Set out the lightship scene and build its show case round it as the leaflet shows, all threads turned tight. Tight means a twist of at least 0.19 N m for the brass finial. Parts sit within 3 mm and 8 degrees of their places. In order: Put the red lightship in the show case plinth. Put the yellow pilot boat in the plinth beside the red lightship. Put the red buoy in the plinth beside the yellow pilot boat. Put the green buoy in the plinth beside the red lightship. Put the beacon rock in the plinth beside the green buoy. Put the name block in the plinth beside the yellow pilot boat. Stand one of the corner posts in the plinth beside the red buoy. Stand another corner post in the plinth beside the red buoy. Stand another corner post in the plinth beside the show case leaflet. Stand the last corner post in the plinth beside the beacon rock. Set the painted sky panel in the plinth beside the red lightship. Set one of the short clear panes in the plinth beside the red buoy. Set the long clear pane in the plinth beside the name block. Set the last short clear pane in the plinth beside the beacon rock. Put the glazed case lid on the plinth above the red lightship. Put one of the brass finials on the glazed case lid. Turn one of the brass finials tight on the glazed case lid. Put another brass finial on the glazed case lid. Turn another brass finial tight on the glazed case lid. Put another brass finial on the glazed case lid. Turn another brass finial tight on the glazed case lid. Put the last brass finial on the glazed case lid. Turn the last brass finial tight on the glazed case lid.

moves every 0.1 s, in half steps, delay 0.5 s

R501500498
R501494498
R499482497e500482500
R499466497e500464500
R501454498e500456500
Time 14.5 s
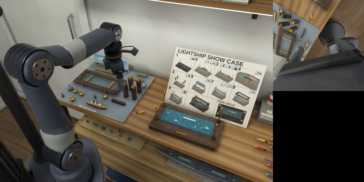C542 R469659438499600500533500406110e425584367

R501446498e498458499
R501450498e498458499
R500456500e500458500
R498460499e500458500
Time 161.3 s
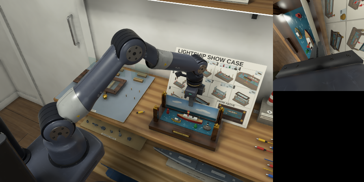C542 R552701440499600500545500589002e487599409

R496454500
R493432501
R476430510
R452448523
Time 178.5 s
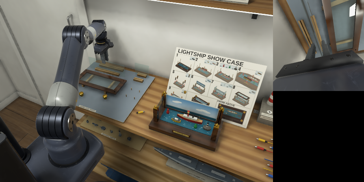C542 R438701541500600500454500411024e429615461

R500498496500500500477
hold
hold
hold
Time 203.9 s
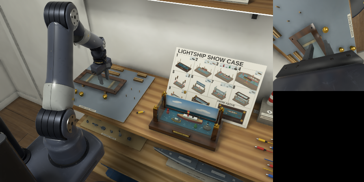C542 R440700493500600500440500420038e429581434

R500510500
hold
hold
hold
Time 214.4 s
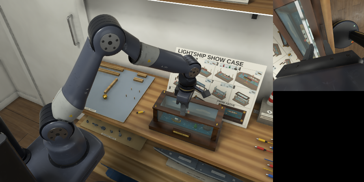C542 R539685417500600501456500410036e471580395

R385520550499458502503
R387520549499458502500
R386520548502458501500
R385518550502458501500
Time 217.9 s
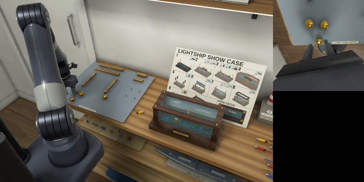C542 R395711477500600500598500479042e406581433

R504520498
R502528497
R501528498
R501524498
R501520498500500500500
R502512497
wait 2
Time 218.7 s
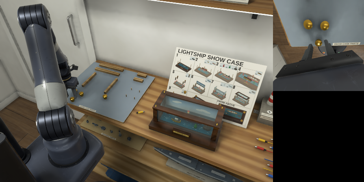C542 R396715477500600500598500479042e406583436

R501498498500500500460
hold
hold
hold
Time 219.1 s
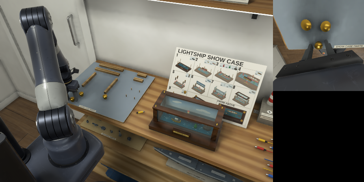C542 R396719477500600499598500479042e405586439

hold
hold
hold
hold
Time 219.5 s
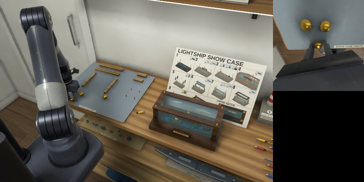C542 R396719477500600499598500479029e405586439

R501482498
R503464499
R507442495500498500500
R518430492500492500500
R540438481500482500500
R564456472500472500500
R587470464500462500500
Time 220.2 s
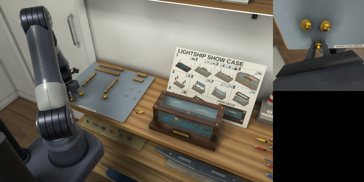C542 R396718477500600499598500479024e405585438

R602478459498454499500
R609478454499450497500
R613478451501448498500
R614478452500448500500
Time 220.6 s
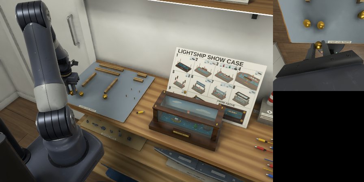C542 R399706476500600500599500484024e410577428

R614478452498448499500
R614478452499448497500
R613478451499448497500
R613478451499448497500
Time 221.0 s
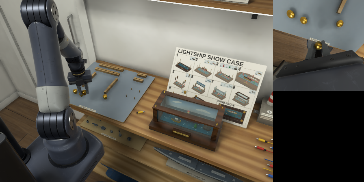C542 R421699467499600500598501519024e420571419

R614478452499446497500
R614478452499446497500
R613478454499448497500
R616478453498448499500
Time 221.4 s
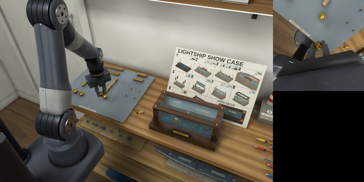C542 R446694457499600500583501556024e430568410

R614478452498450499500
R609478454498450499500
R601480456498452499500
R587486464499460497500
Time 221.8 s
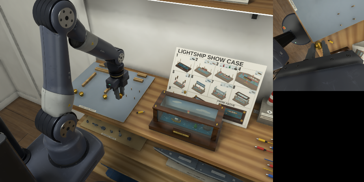C542 R470690447499600500555500584024e438567403

R565494475499472497500
R538506485500482500500
R518518492500492500500
R505516498
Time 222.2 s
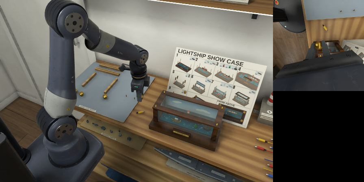C542 R495685438499600500519500598024e447568400

R500506500
hold
hold
hold
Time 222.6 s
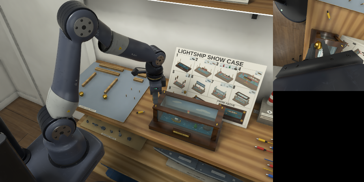C542 R509683432500600500497500600024e454571399

hold
R498500499
hold
R498498499
R498498499
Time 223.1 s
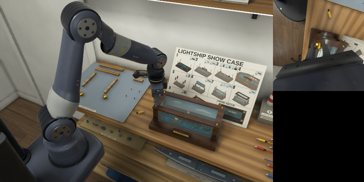C542 R510686432500600500495500600024e456572400

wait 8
R497508498
R497516498
R498518499
R498514499
R499508497
hold
hold
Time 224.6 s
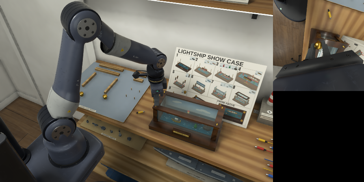C542 R510686432500600500495500600024e456572400

R498500499500522500500
R498500499500552500500
R498500499500580500500
R498500499500602500500
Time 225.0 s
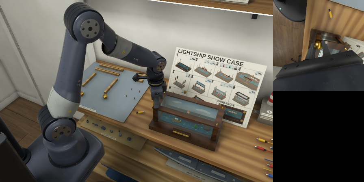C542 R510690432500600500495500600024e457573400

R498500499500610500500
R498500499500612500500
R498500499500612500500
R498500499500614500500
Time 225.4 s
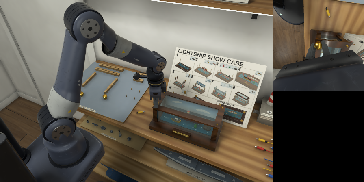C542 R510690432500600500514500599024e457573401

R498500499500614500500
R498500499500614500500
R498500499500614500500
R498500499500614500500
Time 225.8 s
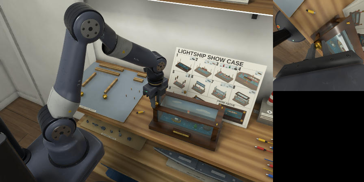C542 R510690432500600500581501559024e457573401

R498500499500612500500
R498500499500614500500
R498500499500614500500
R498500499500612500500
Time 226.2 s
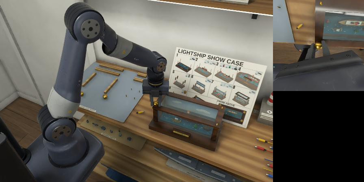C542 R510690432499600500597501477024e457573401

R498500499500612500500
R498500499500612500500
R498500499500614500500
R498500499500612500500
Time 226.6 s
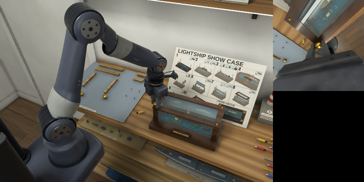C542 R510690432499600500545501411024e458573400

R498500499500612500500
R498500499500614500500
R498500499500614500500
R498500499500612500500
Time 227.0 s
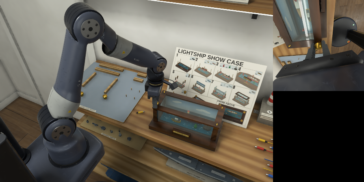C542 R510690432499600501473500404024e457573400

R498500499500612500500
R498500499500608500500
R498500499500586500500
R498500499500560500500
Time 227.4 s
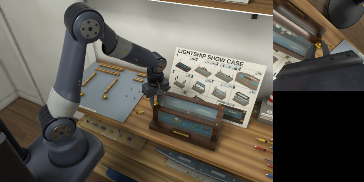C542 R510690432500600501405500468024e457573400

R498500499500532500500
hold
hold
R498500499500500500510
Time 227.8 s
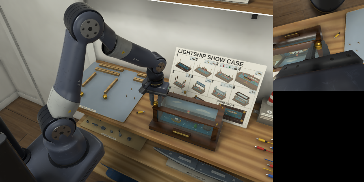C542 R510690432500600501413500549024e457573400

R498500499500500500509
hold
hold
R501498498500496500500
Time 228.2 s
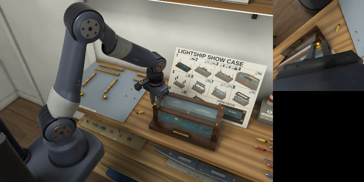C542 R510690432500600500430500571024e457573400

R501498498500476500500
R498498499499448502500
R498500499499418502500
R500500500500398500500
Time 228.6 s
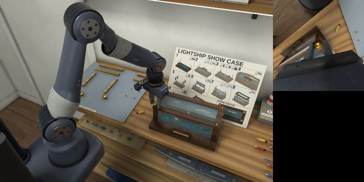C542 R509690432500600500430500571033e457573400

R500498500500388500500
R498498499500386500500
R499500497500386500500
R501500498500386500500
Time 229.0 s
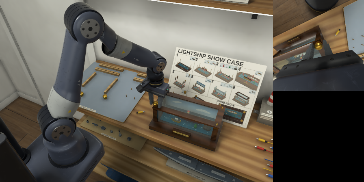C542 R509690432499600500413499549033e457573400

R500498500500384500500
R500498500500384500500
R498500499500386500500
R498500499500386500500
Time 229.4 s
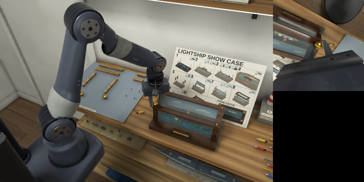C542 R509690432500600500405500467033e457573401

R498500499499386502500
R500500500499384502500
R501500498500386500500
R499498497500386500500
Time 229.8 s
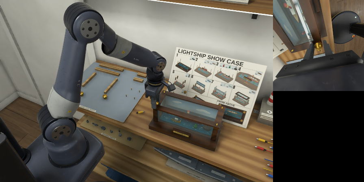C542 R510690432500600500465500406033e457573400

R498498499500386500500
R500498500500386500500
R500500500500386500500
R500500500500386500500
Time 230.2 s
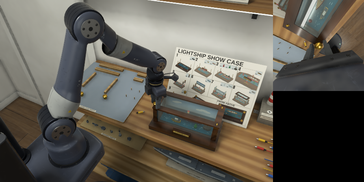C542 R510690432499600500549500413033e457573401

R498500499500386500500
R498498499500386500500
R499498497500384500500
R501500498500384500500
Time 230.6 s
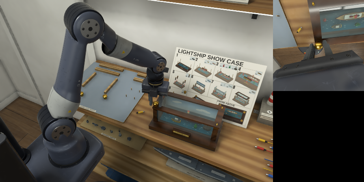C542 R510690432500600500598500481033e457573400

R500500500500386500500
R500498500500390500500
R498498499500412500500
R498500499500438500467
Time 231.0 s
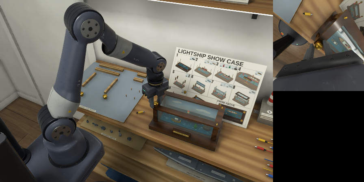C542 R509690432499600500578500563033e457573400

R498500499500470500500
hold
hold
R500498500500504500500
